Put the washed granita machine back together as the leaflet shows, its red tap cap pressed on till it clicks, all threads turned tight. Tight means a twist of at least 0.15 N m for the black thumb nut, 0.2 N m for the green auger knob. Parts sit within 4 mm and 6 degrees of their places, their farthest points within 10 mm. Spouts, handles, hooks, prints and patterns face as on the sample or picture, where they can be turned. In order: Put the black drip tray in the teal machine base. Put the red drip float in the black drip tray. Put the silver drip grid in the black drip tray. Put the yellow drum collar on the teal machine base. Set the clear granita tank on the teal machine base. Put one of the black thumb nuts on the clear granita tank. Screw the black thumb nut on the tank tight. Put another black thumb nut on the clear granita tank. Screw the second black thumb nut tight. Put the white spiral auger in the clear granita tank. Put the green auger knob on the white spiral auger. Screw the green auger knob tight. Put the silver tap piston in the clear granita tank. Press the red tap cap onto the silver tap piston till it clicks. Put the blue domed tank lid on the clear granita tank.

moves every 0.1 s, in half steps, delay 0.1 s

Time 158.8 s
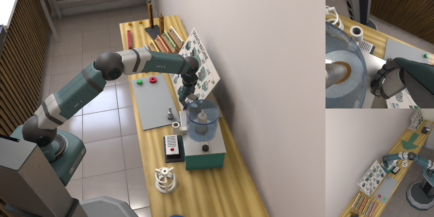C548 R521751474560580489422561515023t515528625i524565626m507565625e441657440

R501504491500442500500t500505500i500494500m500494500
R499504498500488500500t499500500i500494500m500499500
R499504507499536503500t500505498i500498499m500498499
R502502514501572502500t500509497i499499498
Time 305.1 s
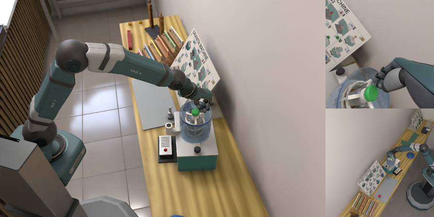C548 R524725447502600494594500534000t514545623i524551625m507554626e423629417

Ri500499499
hold
hold
R499498498t502506498i499496499m499495498
Rt502499500i500502500m500501499
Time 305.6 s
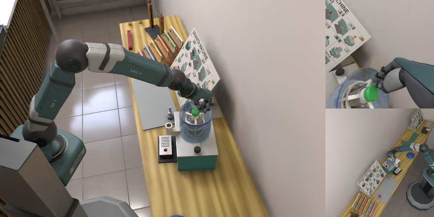C548 R524725447502600494594500534000t514545623i524552625m506554626e423629417

R500498500t501485501i501513501m500512500
R498498501497496499500t501476501i500521500m500518500
R497500503489482494500t501474501m500517500
R493502503478466490500t500472503i499512500
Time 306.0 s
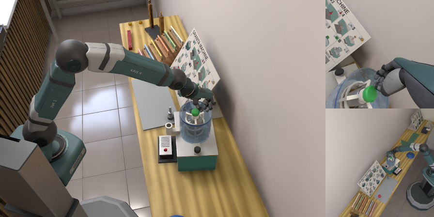C548 R525724447504600493593499536011t515540621i525565626m506566625e423629417

R488504503470458487500t500471503
R486506502470458485500t499489505i500495500m500495500
R487508499480472489500t498493504i500494500m500496500
Ri500494500m500496500
